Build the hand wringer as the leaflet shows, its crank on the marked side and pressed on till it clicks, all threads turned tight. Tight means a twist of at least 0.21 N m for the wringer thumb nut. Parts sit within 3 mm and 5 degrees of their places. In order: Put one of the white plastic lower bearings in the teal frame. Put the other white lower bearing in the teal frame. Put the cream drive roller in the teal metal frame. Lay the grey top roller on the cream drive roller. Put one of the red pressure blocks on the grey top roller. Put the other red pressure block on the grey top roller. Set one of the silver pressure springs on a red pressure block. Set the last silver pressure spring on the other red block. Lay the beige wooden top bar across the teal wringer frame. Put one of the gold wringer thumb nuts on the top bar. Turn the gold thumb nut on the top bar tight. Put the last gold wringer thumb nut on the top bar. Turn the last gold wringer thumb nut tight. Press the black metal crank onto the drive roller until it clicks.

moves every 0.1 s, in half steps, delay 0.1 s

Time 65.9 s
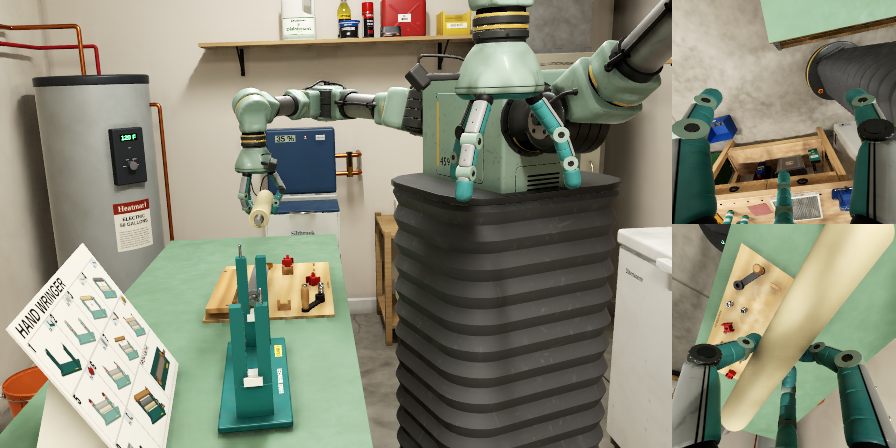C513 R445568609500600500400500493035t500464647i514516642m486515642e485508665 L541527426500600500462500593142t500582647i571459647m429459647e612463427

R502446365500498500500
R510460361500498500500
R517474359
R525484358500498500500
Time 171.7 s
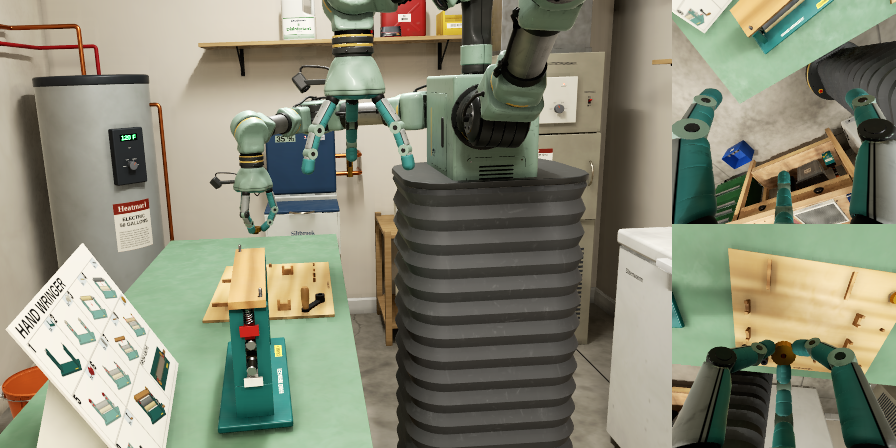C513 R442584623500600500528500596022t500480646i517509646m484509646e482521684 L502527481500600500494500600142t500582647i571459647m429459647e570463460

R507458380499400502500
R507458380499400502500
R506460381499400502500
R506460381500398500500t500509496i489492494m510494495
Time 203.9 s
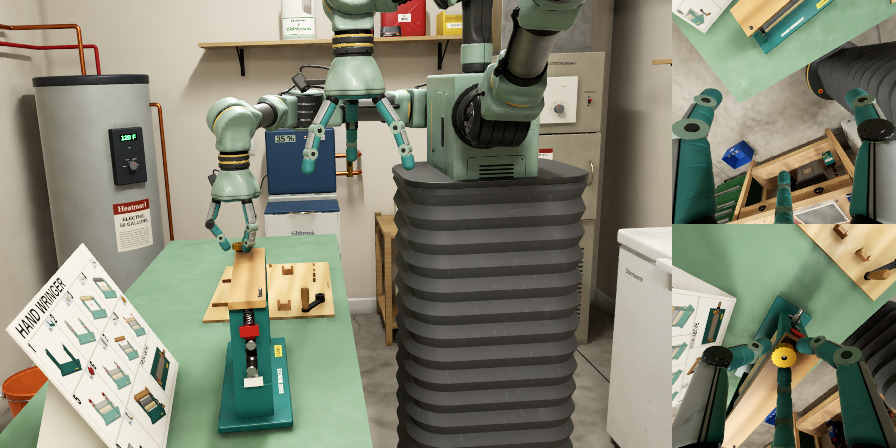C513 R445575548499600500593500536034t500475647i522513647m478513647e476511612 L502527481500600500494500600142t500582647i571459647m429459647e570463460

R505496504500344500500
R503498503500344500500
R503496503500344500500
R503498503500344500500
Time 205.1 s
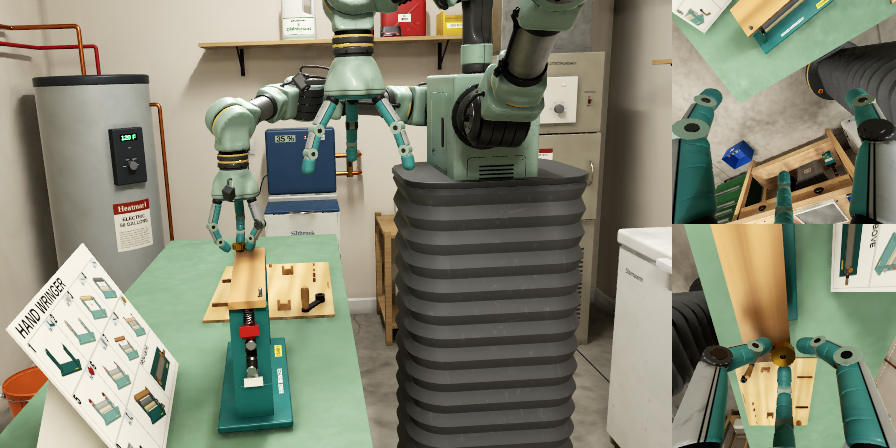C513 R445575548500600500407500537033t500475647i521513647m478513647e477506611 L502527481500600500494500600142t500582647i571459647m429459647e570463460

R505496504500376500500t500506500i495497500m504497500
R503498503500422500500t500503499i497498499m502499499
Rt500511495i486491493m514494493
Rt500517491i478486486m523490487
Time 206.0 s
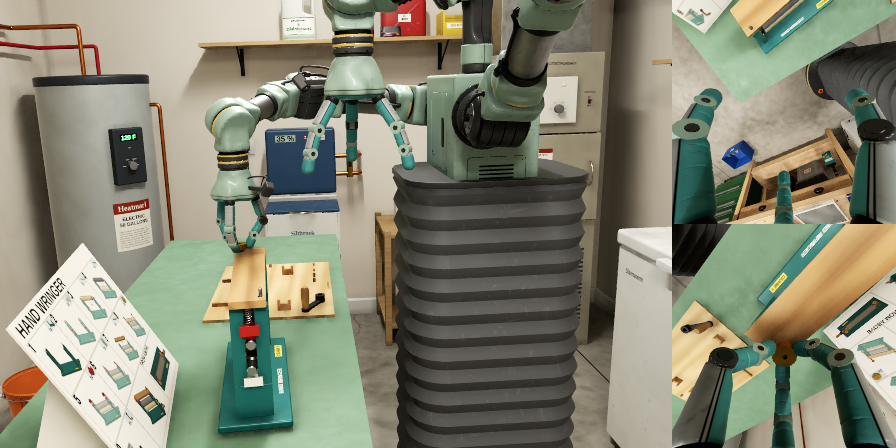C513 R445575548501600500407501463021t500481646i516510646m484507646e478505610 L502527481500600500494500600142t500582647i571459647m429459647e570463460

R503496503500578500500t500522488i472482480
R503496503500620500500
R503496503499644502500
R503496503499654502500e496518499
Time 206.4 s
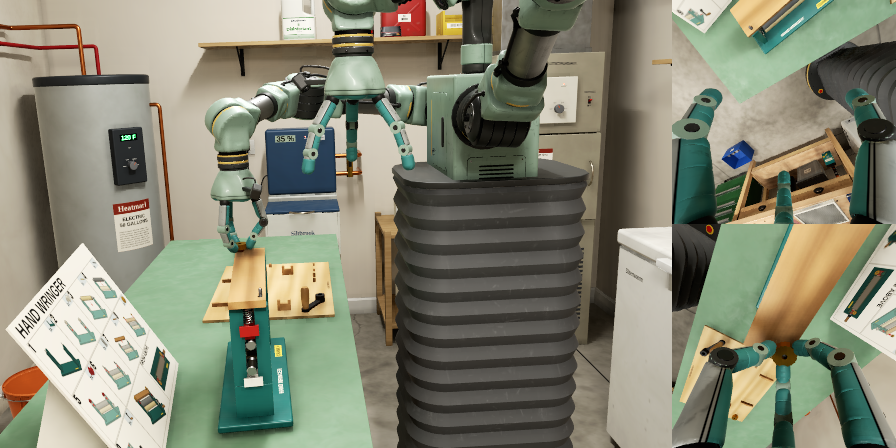C513 R445575548501600500400501501020t500482646i516510646m484508646e477506611 L502527481500600500494500600142t500582647i571459647m429459647e570463460

R502496501499658502500
R502496501500658500500
R500496503500660500500
R500496503500660500500
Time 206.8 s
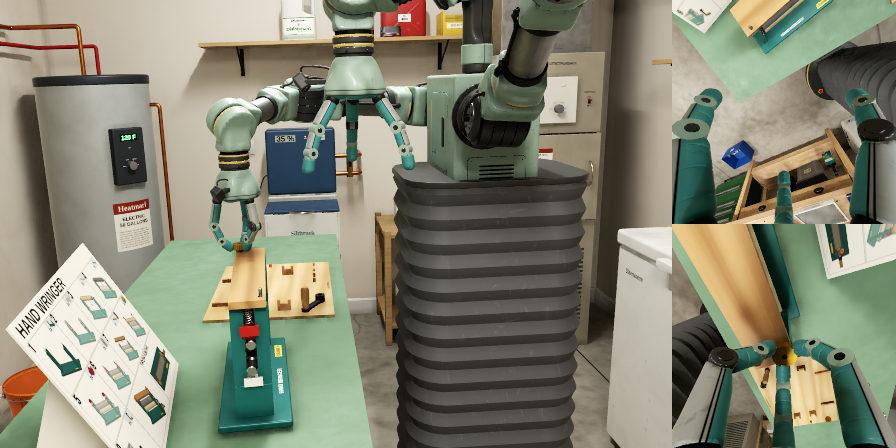C513 R445575548500600500441501581020t500482646i516510646m484508646e477508611 L502527481500600500494500600142t500582647i571459647m429459647e570463460

R500496503500660500500m530489481
R500496503500658500500
R500496503499658502500
R499496504499658502500
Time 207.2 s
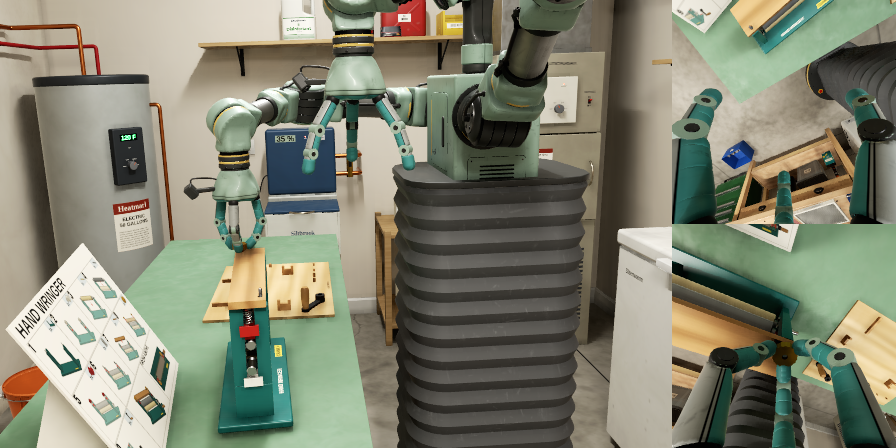C513 R445575548500600500511500599020t500482646i517510647m485509646e477509612 L502527481500600500494500600142t500582647i571459647m429459647e570463460

R501496506500658500500
R501496506500642500500e499522492
R501496506500618500500
R501496506500596500500
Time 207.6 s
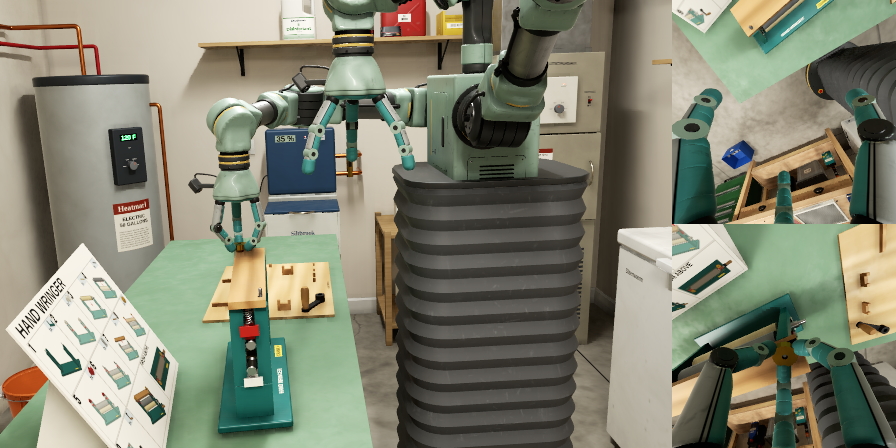C513 R445575548500600500579500561020t500482646i517510647m485509646e476511612 L502527481500600500494500600142t500582647i571459647m429459647e570463460

R502496507500582500500
R502496507500576500500
R502496507502572501500
R502496507500572500500i470484479m530489480
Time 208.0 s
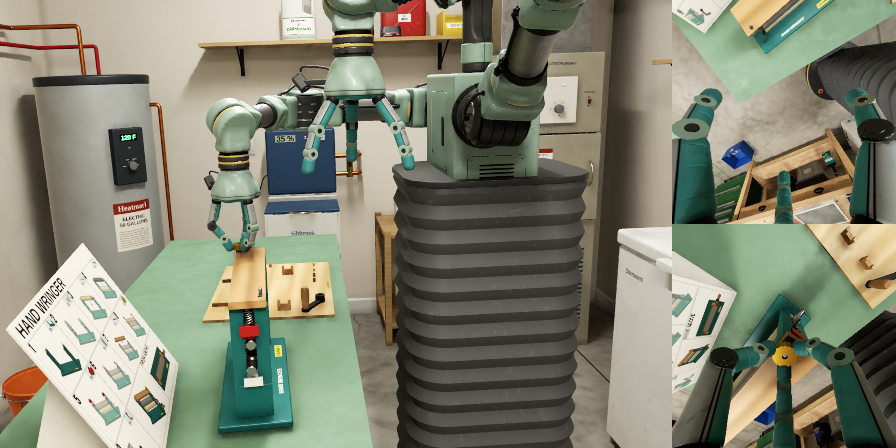C513 R445575548500600500598500520020t500482646i517510647m485509646e476513612 L502527481500600500494500600142t500582647i571459647m429459647e570463459

R503496505500572500500
R503496505500574500500
R503496505500574500500
R503496505500572500500
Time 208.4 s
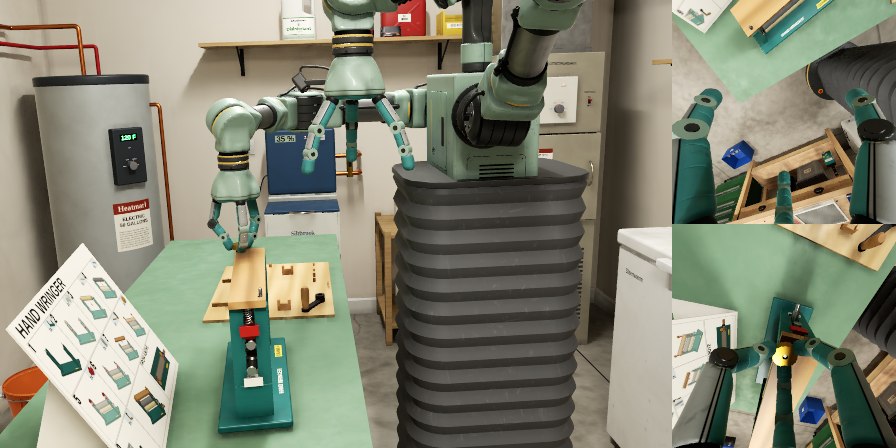C513 R445575548500600500598500482020t500482646i517510647m485509646e476514612 L502527481500600500494500600142t500582647i571459647m429459647e570463459

R503496505500572500500
R505496507500572500500
R505496507500572500500
R505496507500572500500
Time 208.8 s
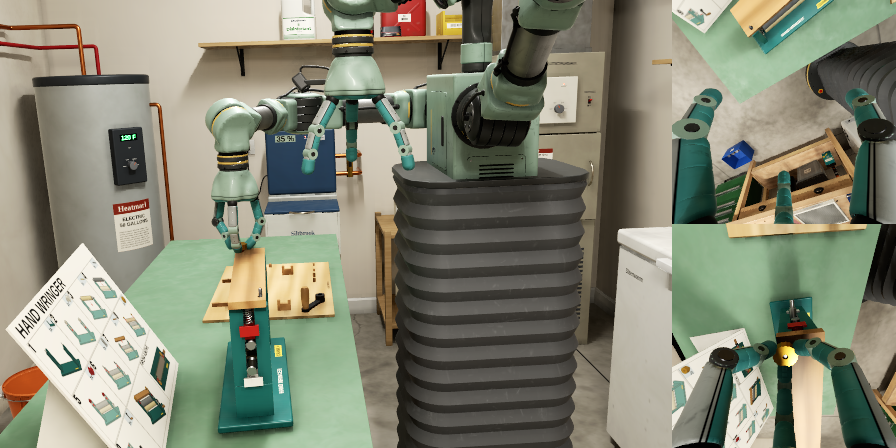C513 R445575548500600500584500446020t500482646i517510647m485510646e476515612 L502527481500600500494500600142t500582647i571459647m429459647e570463459

R506496505500572500500
R506496505500574500500
R506496505500574500500
R507496503500574500500
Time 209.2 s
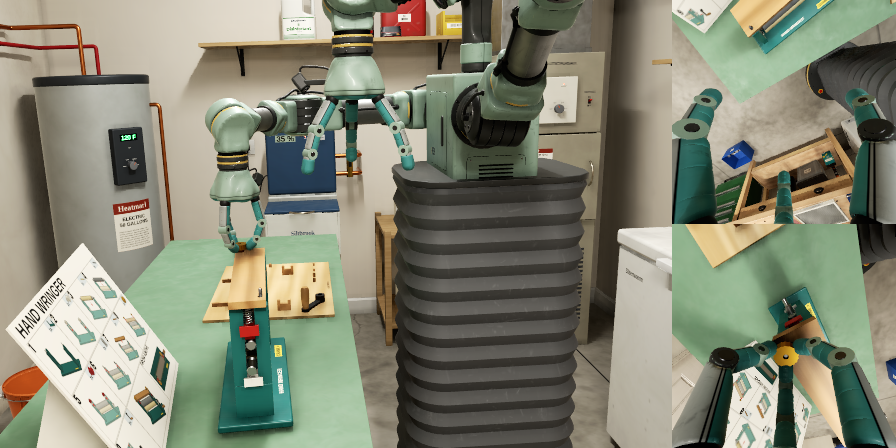C513 R444575548500600500553500415021t500483646i518509647m487511646e476516612 L502527481500600500494500600142t500582647i571459647m429459647e570463459

R507496503500572500500t500520489i467486479m528486481
R507496503500572500500m526484481
R506496502500572500500t501517491i467491480m523483483
R504496501500572500500t501513494i471496485m518483487
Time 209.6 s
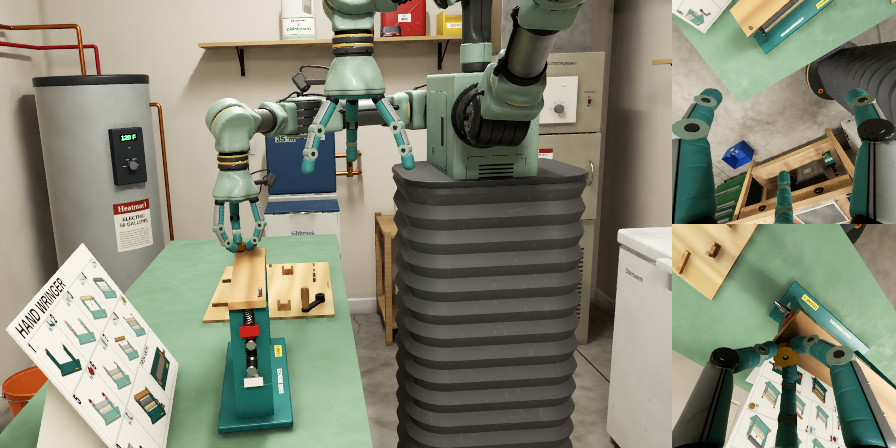C513 R445575549500600500522500402020t500483645i519505646m489515646e476517612 L502527481500600500494500600142t500582647i571459647m429459647e570463459

R504496501500572500500t501513494i470498485m517482488
R504496501500572500500t501515492i467498482m519479485
R503496503500572500500t501518490i465497479m521477482
R502496501500564500500t501519490i463497478m523475480
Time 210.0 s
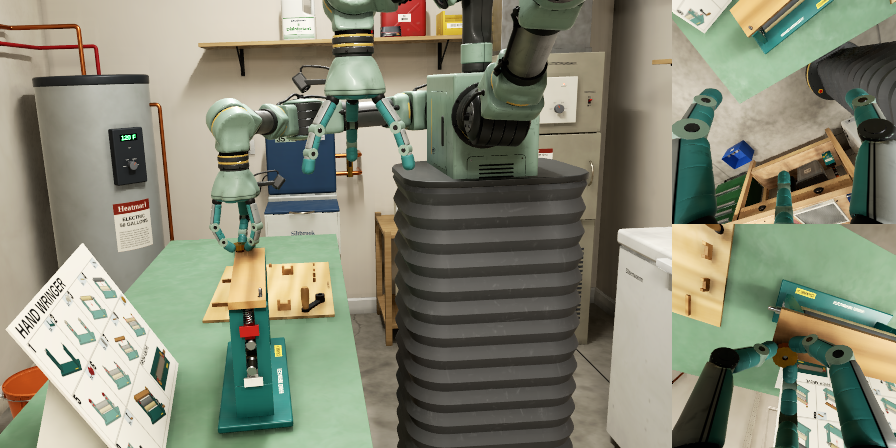C513 R445575549501600501484501401021t500483646i519504646m489516646e476519612 L502527481500600500494500600142t500582647i571459647m429459647e570463459

R502494501500550500500t501519490i463498479m522474480
R502494501500538500500t501519490i463499479m521473481
R503498503500486500500t501519490i463500479
Rt501519490i462501478m520471480
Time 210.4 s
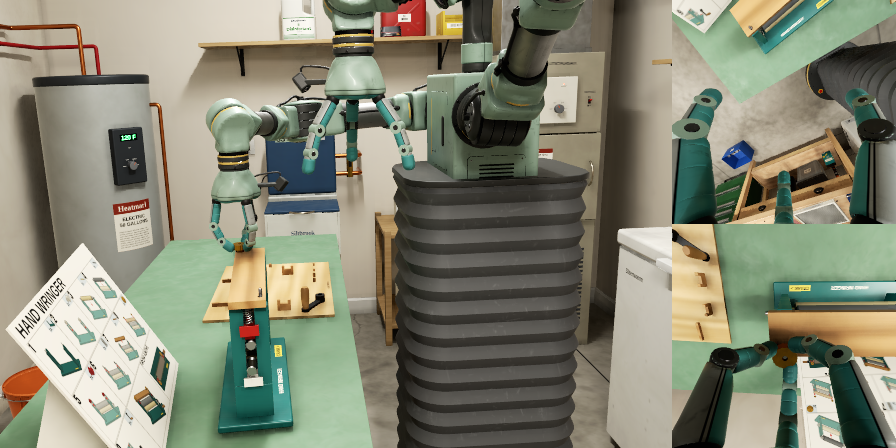C513 R445575548501600501460501408020t500483646i518504646m488516646e477520611 L502527481500600500494500600142t500582647i571459647m429459647e570463459

Rt501519490i462502478
Rt501519490m521471479
Rt501519490
Rt501519490i464501479m522471479
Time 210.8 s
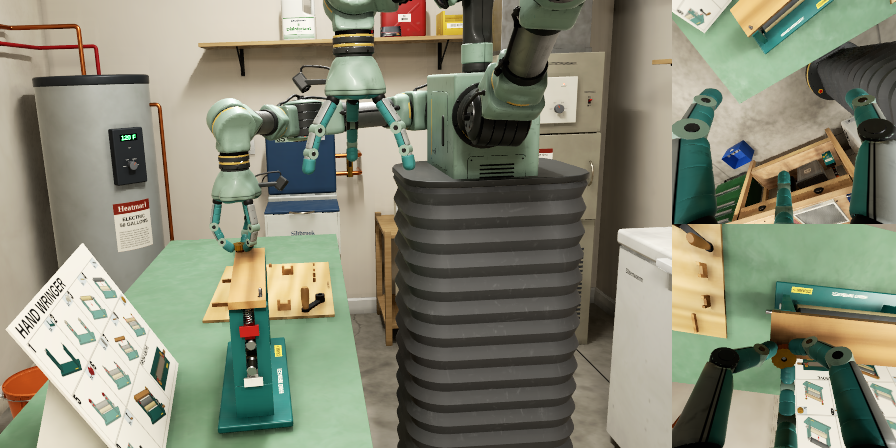C513 R446575548501600501471501404020t500483646i516506646m486514646e476519611 L502527481500600500494500600142t500582647i571459647m429459647e570463459

R499498504500506500500t501519490
R499498504500512500500t502519490m522470479
R499498504500514500500t502519490
Rt502519490m522469478
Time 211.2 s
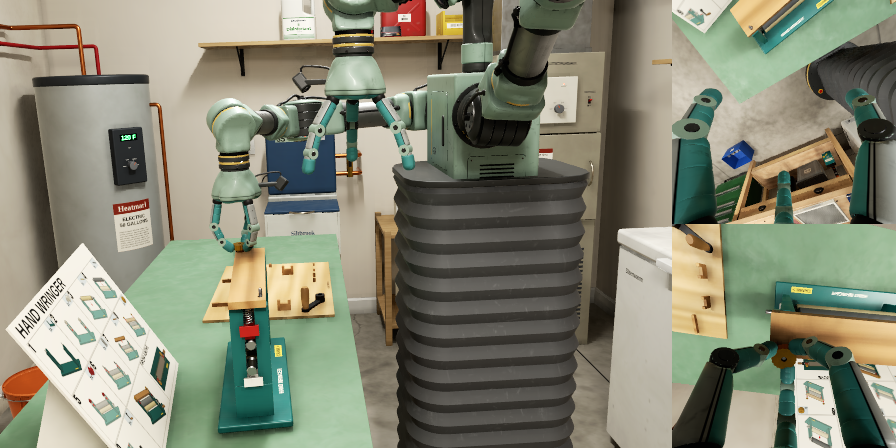C513 R446575548501600501468501405020t500483646i516506646m485514646e476519611 L502527481500600500494500600142t500582647i571459647m429459647e569463459

Rt502519490
Rt502519490m521469478
Rt502519490m521468478
Rt502519490
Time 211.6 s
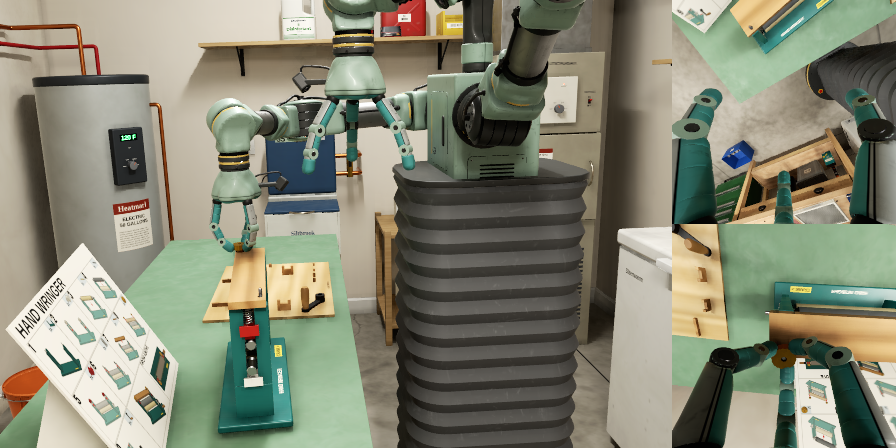C513 R446575548501600501466501406020t500483646i516506646m485513646e476519611 L502527481500600500494500600142t500582647i571459647m429459647e569463459

Rt502519490
Rt502519490m521468478
Rt502519490i466500480m522469478
Rt501509496i482500493m512484492
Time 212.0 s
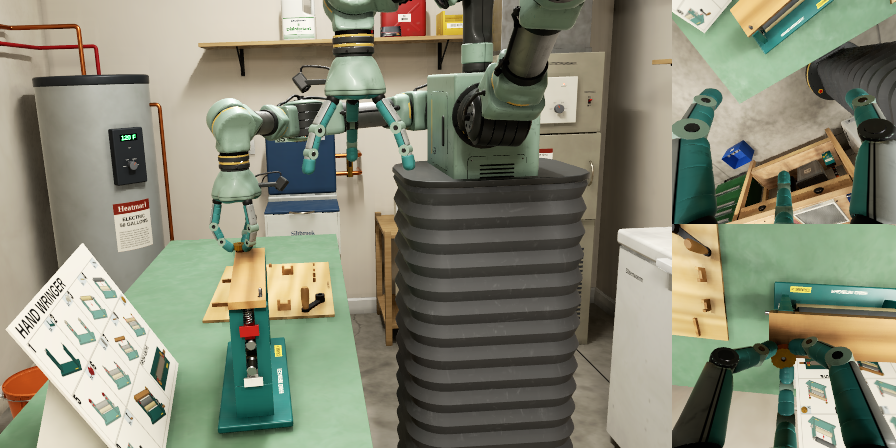C513 R446575548501600501466501406020t500483646i516506646m485513646e476519611 L502527481500600500494500600142t500582647i571459647m429459647e569463459

Rt500499500i500500501m501500500
Rt500498500i501501500m499501500
Rt500498500i501502500m497501500
R502498504t500497500i502503499m496500500
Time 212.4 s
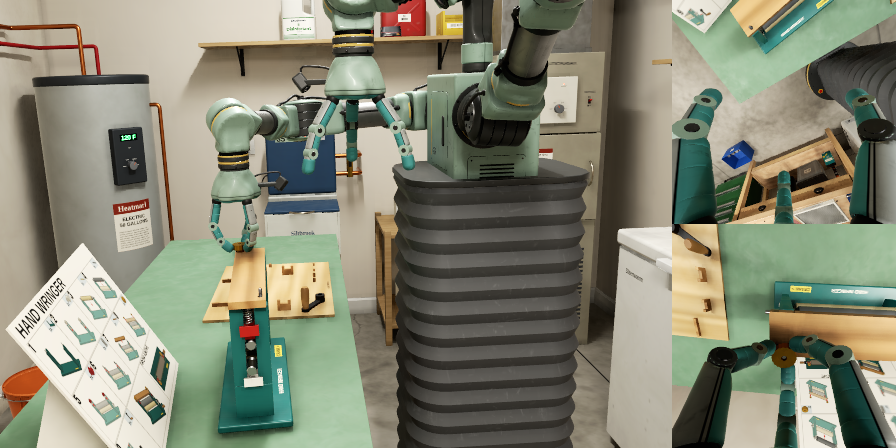C513 R445575548501600501465501406025t500480646i520505647m484515647e476519611 L502527481500600500494500600142t500582647i571459647m429459647e569463459

Rt500497500i501503499m496501500
Ri501503499
Ri500503500
hold
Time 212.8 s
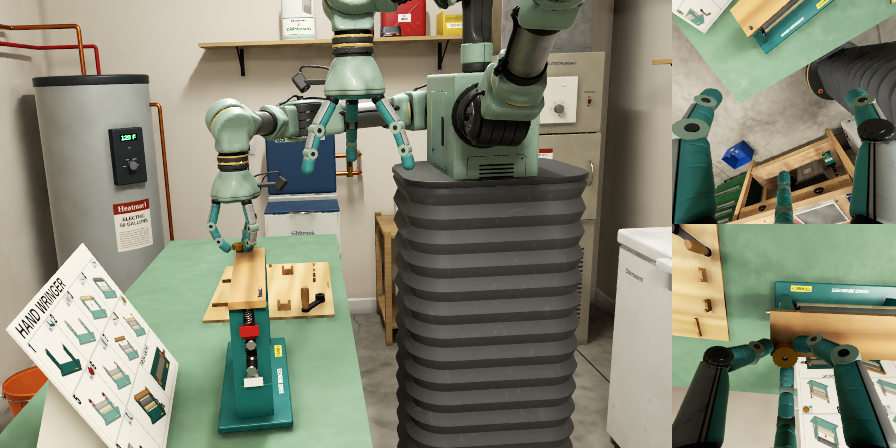C513 R445575548501600501465501406031t500477646i521508646m481516647e476519611 L502527481500600500494500600142t500582647i571459647m429459647e569463459

Ri500501500
R503484503
R503464503t500499500i501501500m499498500
R499444530499484502500t500493500i505505500m494500500
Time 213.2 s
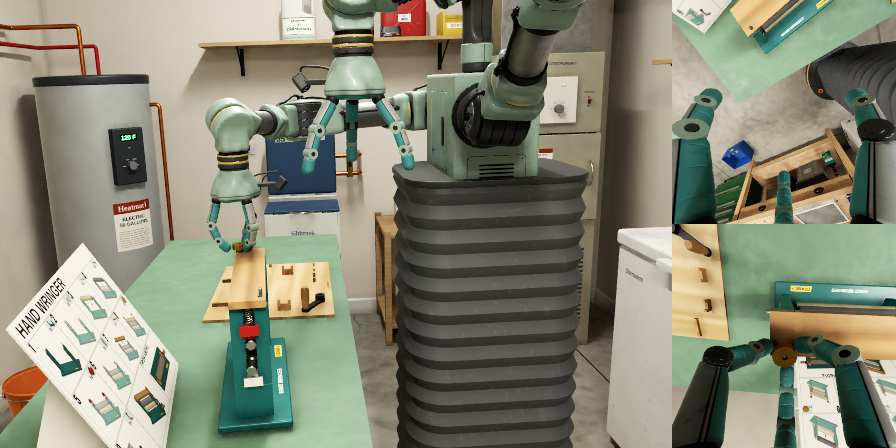C513 R445574548501600501465501406031t500477646i521509646m480516647e476518611 L502527481500600500494500600142t500582647i571459647m429459647e570463459

R493436569499460502500i505505501
R483452613498434499500
R479484643498416499500m498500500
R475516658498406499500
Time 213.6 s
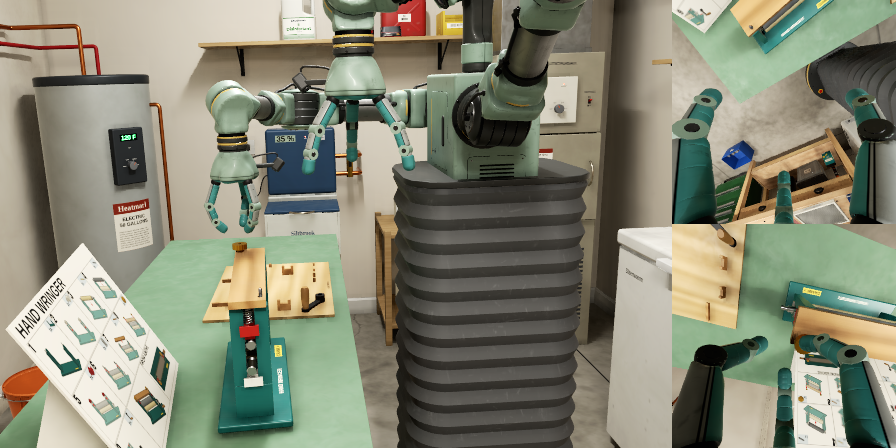C513 R443566561500600500492500400043t500470646i526514647m475516647e473512625 L502527481500600500494500600142t500582647i571459647m429459647e570463459

R476536663498400499500i500501500
R476544663501400498500
R477546662500398500500
R477548662500398500500
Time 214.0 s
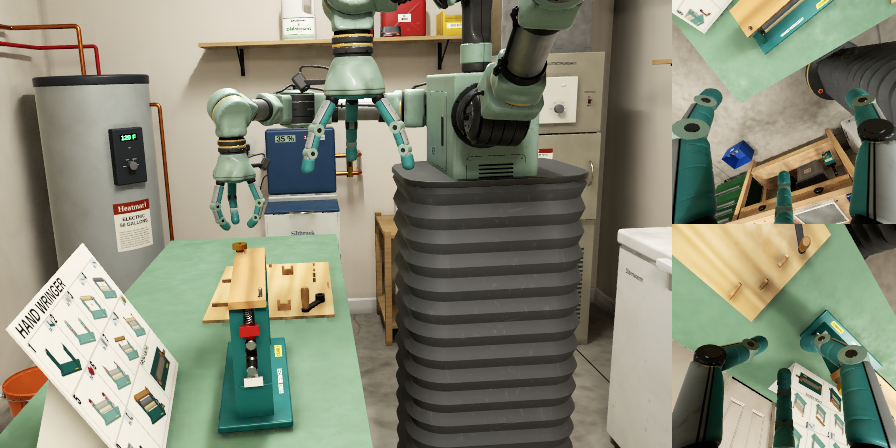C513 R439572583500600500537500407043t500470646i526515647m474515647e471513643 L502527481500600500494500600142t500582647i571459647m429459647e570463459

R476548663500398500500
R475548665500398500500
R475548665500398500500
R475548665500398500500
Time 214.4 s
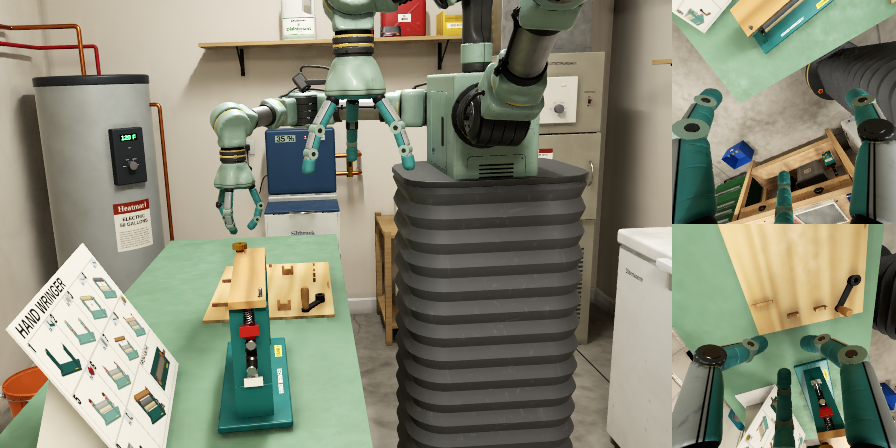C513 R434580608500600500580500440043t500470646i526515647m474515647e474515664 L502527481500600500494500600142t500582647i571459647m429459647e570463459

R476548663500398500500
R476548663500400500500
R476548663500400500500
R475548665500398500500
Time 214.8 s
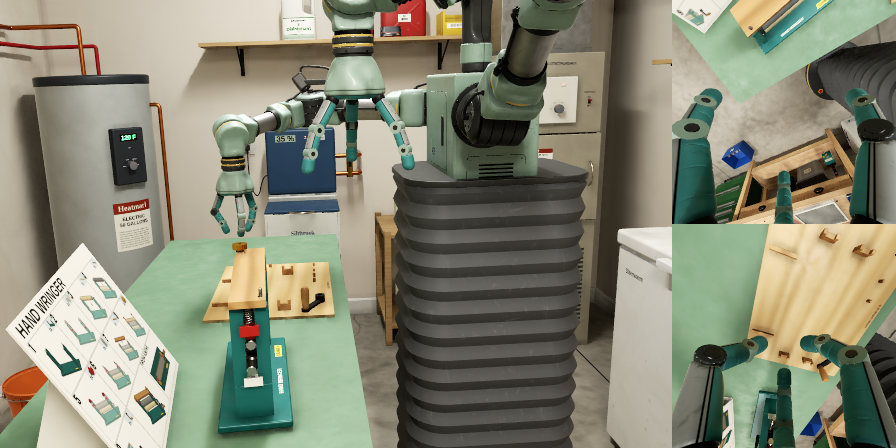C513 R430587633501600500599499490043t500470646i526515647m474515647e479516680 L502527481500600500494500600142t500582647i571459647m429459647e570463459

R475548665500398500500
R473548663500398500500
R475548665500398500500
R475550665499398502500
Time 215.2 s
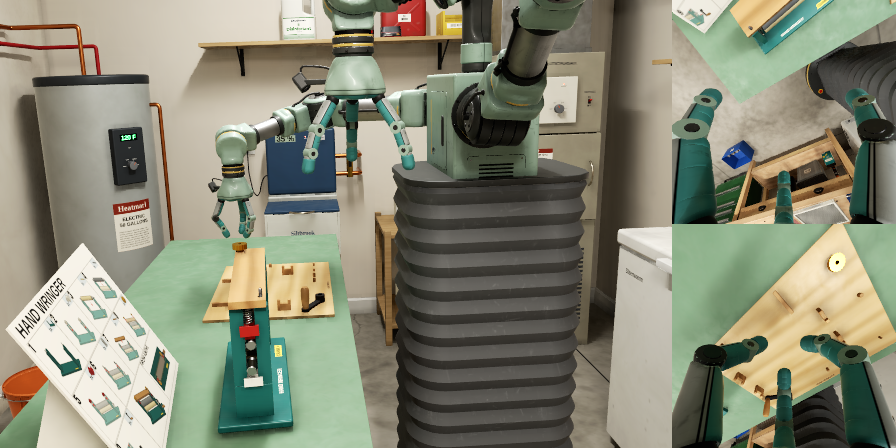C513 R425595658501600500591499542043t500470646i526515647m474515647e485518690 L502527481500600500494500600142t500582647i571459647m429459647e570463459

R474550662499398502500
R478560644500408503500
R483572620500424503500
R490576582502446501500
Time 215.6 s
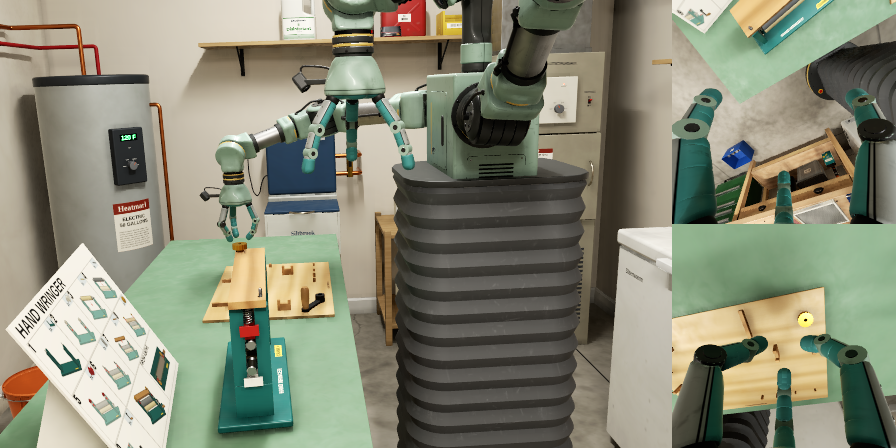C513 R421604682501600500558500582043t500470646i526515647m474515647e487523694 L502527481500600500494500600142t500582647i571459647m429459647e570463459

R494568549502468501500
R500550523502482501500
R502530510
R503516503
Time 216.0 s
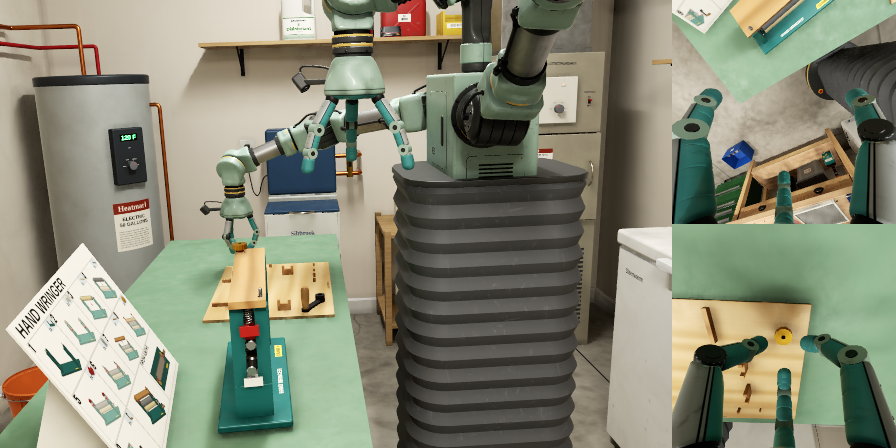C513 R420615691501600500541500591043t500470646i526515647m474515647e486532690 L502527481500600500494500600142t500582647i571459647m429459647e570463459

hold
hold
R504498501
hold
hold
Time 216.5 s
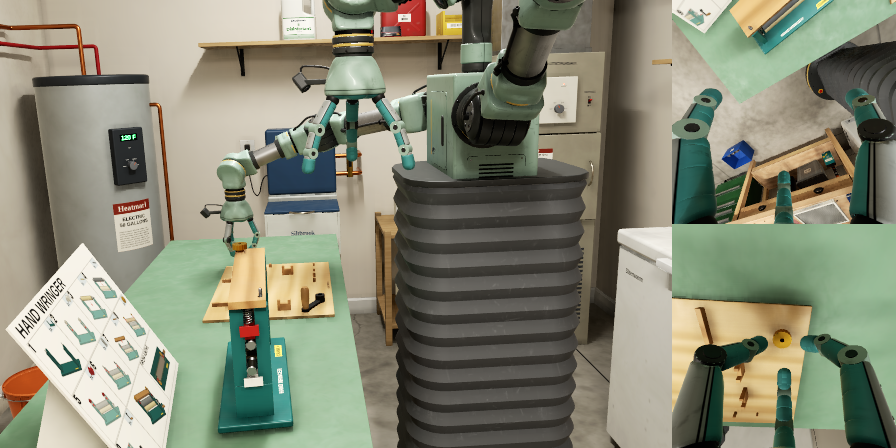C513 R420616691500600500540500591043t500470646i526515647m474515647e486533689 L502527481500600500494500600142t500582647i571459647m429459647e570463459

hold
hold
R504496498
hold
hold
R504496498
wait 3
R506512499
R507528498499502502500
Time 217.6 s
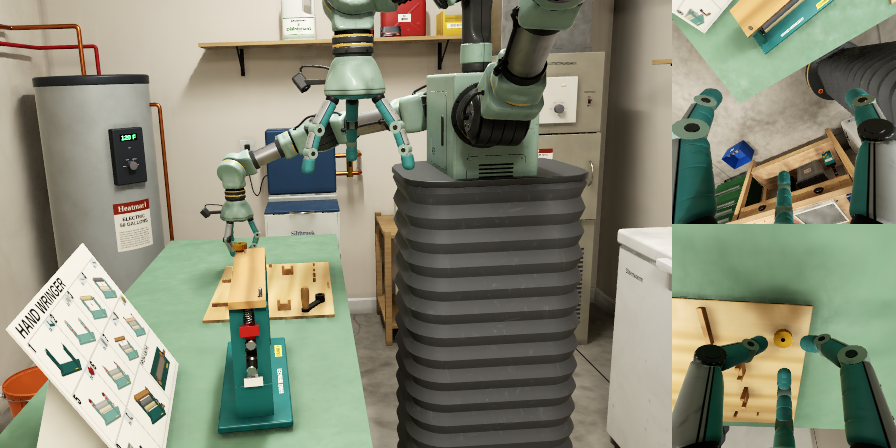C513 R420616690500600500541500591043t500470646i526515647m474515647e486532690 L502527481500600500494500600142t500582647i571459647m429459647e570463459

R508544496
R507546498
R504542498
R504534498t500503501i496498500m504497500
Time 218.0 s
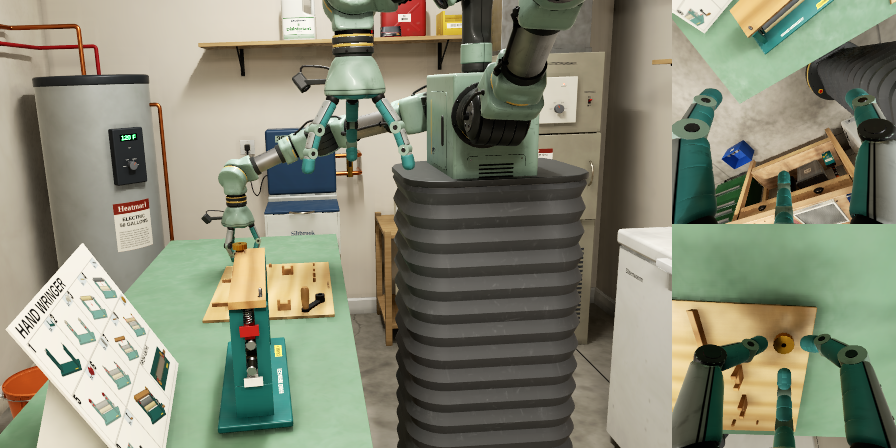C513 R420623690500600500541500591043t500470646i526515647m474515647e486537687 L502527481500600500494500600142t500582647i571459647m429459647e570463459

R504526498t500511501i489494500m510494500
R504516501t500511500m510494500
Rt500507500i495497500m505497500
Rt500505498i494496497m506496497
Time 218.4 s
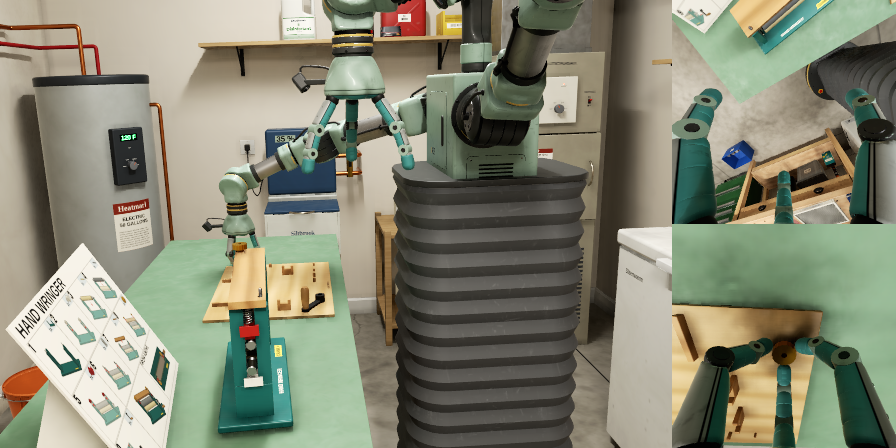C513 R420627690500600500541500591027t500479647i518511647m481511647e485540685 L502527481500600500494500600142t500582647i571459647m429459647e570463459

Rt500508496i490494494m511494494
Rt500511494i486492492m515492492
Rt500510495m514493493
hold
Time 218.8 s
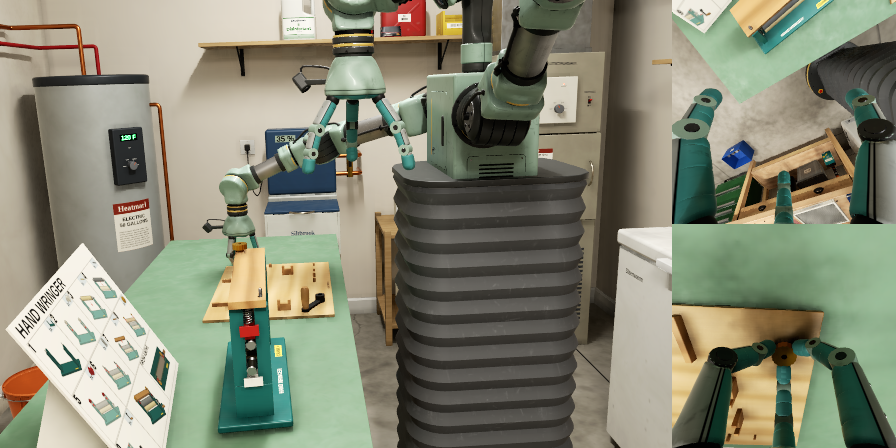C513 R420627690500600500541500591022t500481646i517510646m483509646e485540685 L502527481500600500494500600142t500582647i571459647m429459647e570463459

hold
R504484498
R504464498
R503426500
R504392501
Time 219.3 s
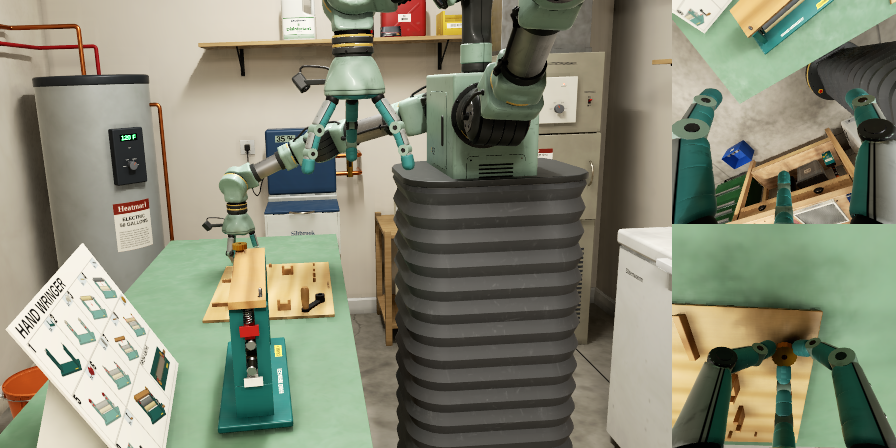C513 R420625690500600500541500591022t500481646i517510646m483509646e486539686 L502527481500600500494500600142t500582647i571459647m429459647e570463459

R504364501
R506354499
R506350499
R506352499
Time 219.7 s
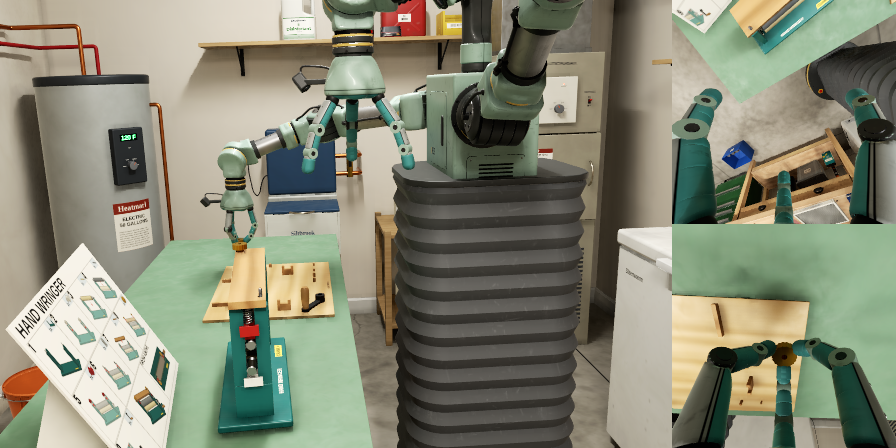C513 R420605690499600500541500591022t500481646i517510646m483509646e488527694 L502527481500600500494500600142t500582647i571459647m429459647e570463459

R504360498
R503374500
R503398500
R504422501
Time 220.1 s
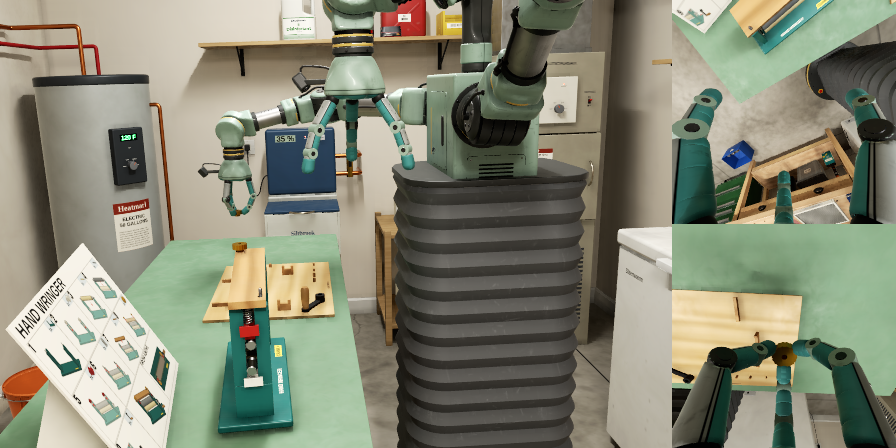C513 R420585690499600500541500591022t500481646i517510646m483509646e490514698 L502527481500600500494500600142t500582647i571459647m429459647e570463459

R506450499
hold
R503488500
hold
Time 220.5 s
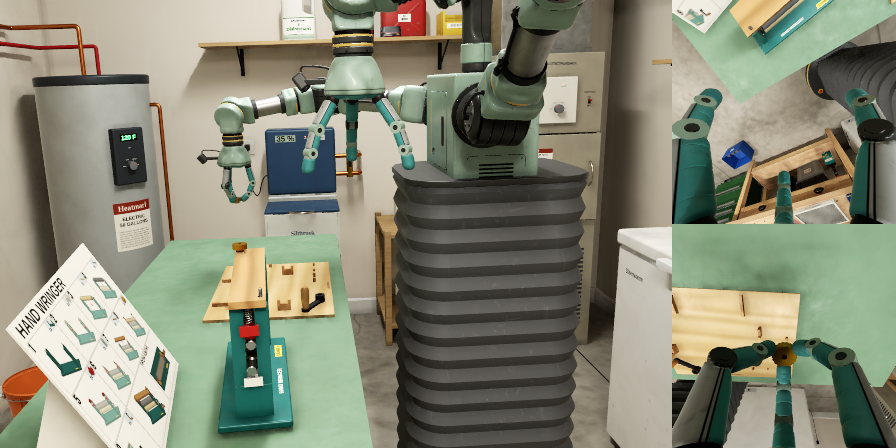C513 R420577690500600500541500591022t500481646i517510646m483509646e491508698 L502527481500600500494500600142t500582647i571459647m429459647e570463459

hold
hold
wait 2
Rt500509496m514494493 B500502502
B502509506
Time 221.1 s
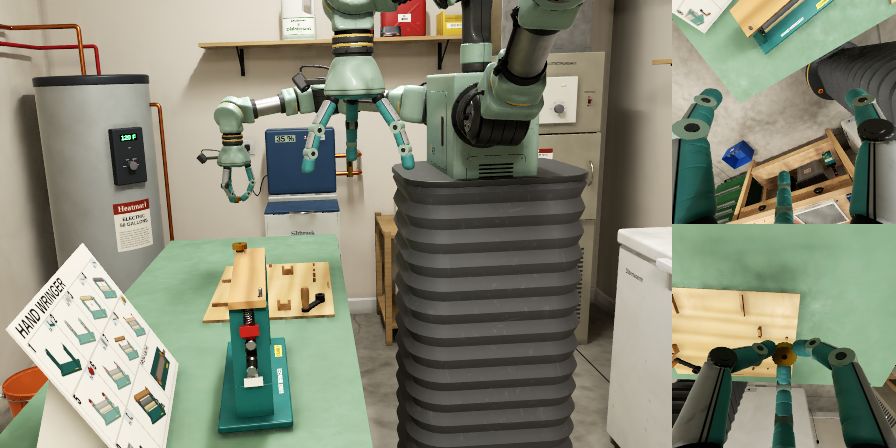C513 R420577690500600500541500591022t500481646i517510646m483509646e490508698 L502527481500600500494500600142t500582647i571459647m429459647e570463459

B504520513
B505531520
B506541527
B508549533
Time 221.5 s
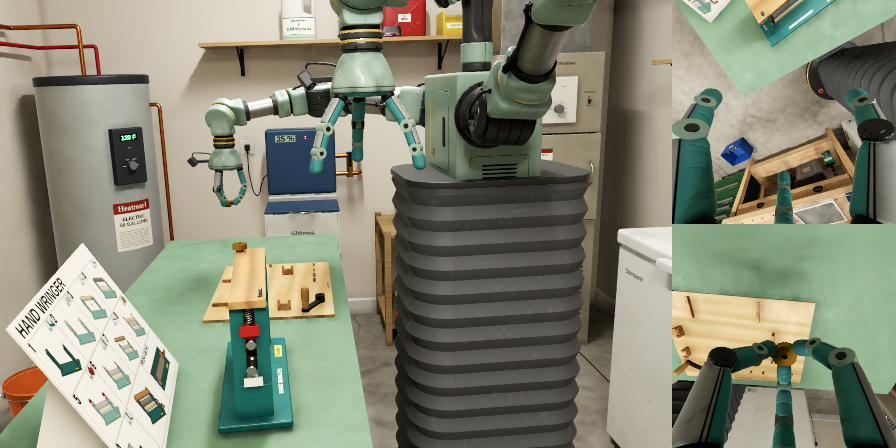C513 R415578675500600499537501593022t500481646i517510646m484510646e486508687 L506527471500600500490500600142t500582647i571459647m429459647e573463452

B509556537
B509560540
B510563541
B510564542
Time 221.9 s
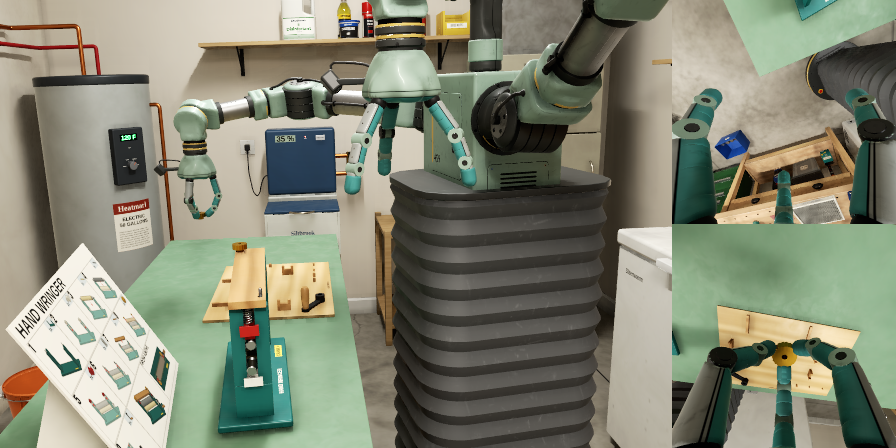C513 R405577631500600500527500596022t500481646i517510646m484510646e474508655 L517527438500600500479500598142t500582647i571459647m429459647e586464430

B509563542
B509559540
B508554536
B508548532
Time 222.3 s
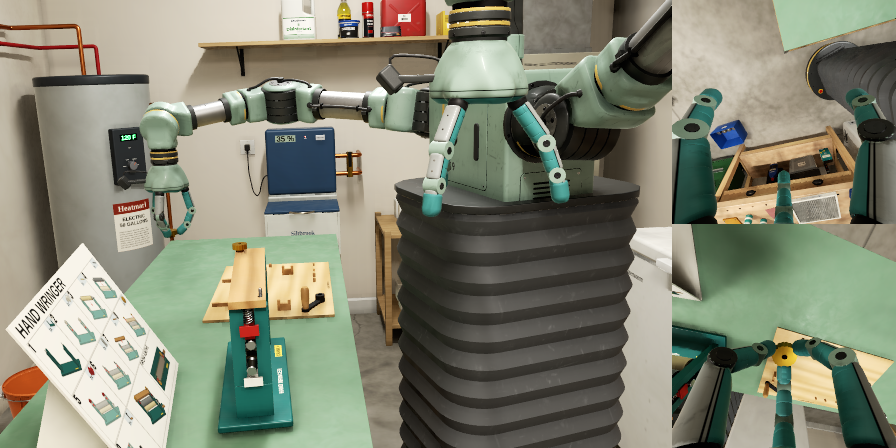C513 R399577580500600500514500599022t500481646i517510646m484510646e464508609 L536527403500600501467499594142t500582647i571459647m429459647e607463401

B506539526
B505529520
B503518512
B502508505
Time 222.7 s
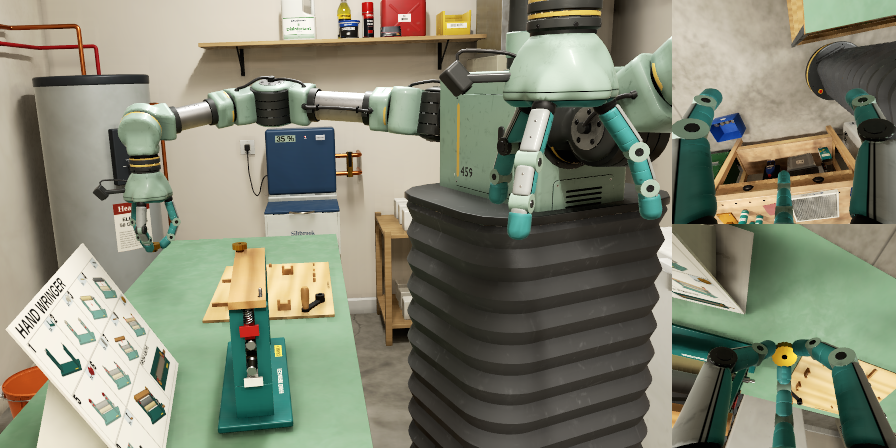C513 R399576557500600500508500600022t500481646i517510646m484510646e462508591 L546528388500600501461499592142t500582647i571459647m429459647e615463392

hold
hold
hold
hold
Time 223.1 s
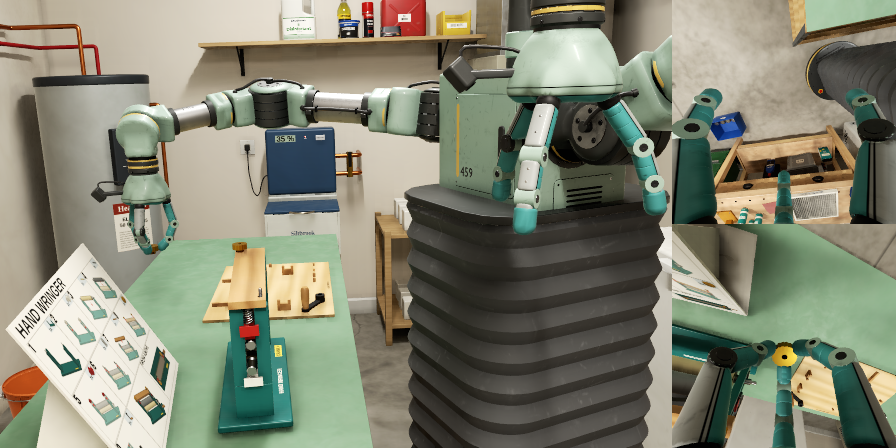C513 R398577557500600499508501600022t500481646i517510646m484510646e462509588 L545527389500600500461500592142t500582647i571459647m429459647e617463390

hold
hold
hold
hold
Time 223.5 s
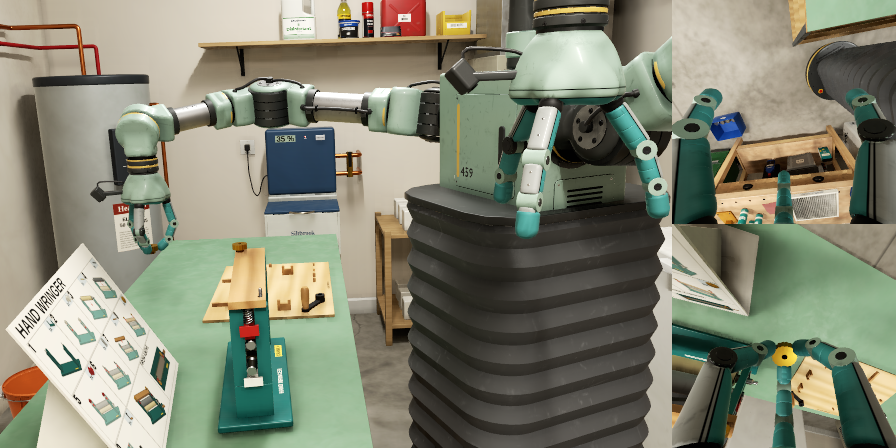C513 R398577556500600500508500600022t500481646i517510646m484510646e462508588 L546527387500600501461500592142t500582647i571459647m429459647e617463390

hold
R513486490500490500500
R528472471500480500500
R551456443500462500500
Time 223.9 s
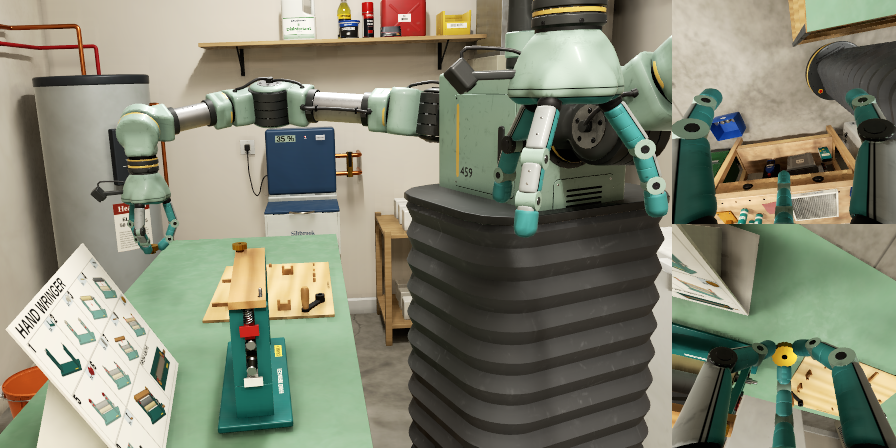C513 R399576556500600500506500600022t500481646i517510646m484510646e462508588 L546527388500600500461500592142t500582647i571459647m429459647e617463390

R570450423500448500500
R585450404500436500500
R596454395500428500500
R601460389500424500500
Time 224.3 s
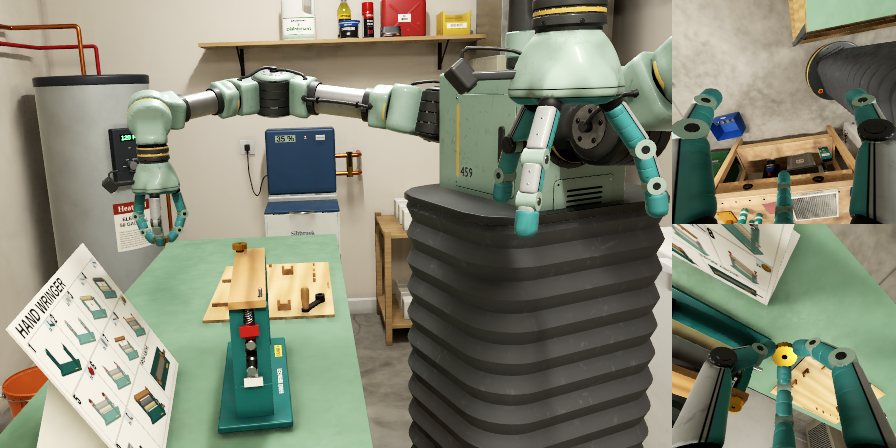C513 R409569544500600500479500598022t500481646i517510646m484510646e463503590 L546527388500600500461500592142t500582647i571459647m429459647e617463390

R603466385500420500500
R604472384498420499500
R606476382500420497500
R606480382500420497500
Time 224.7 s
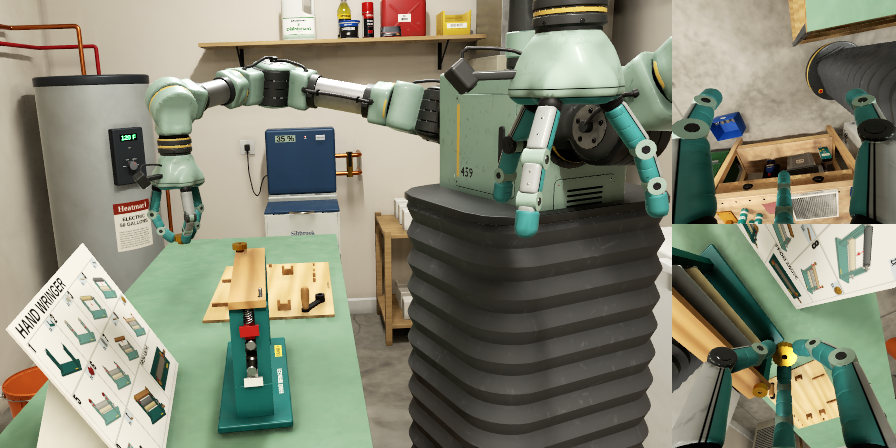C513 R426564524500600500436500577022t500481646i517510646m484510646e462497584 L546527388500600500461500592142t500582647i571459647m429459647e617463390

R606482382500418500500
R606486382500418500500
R606490382500418500500
R604496384498418499500
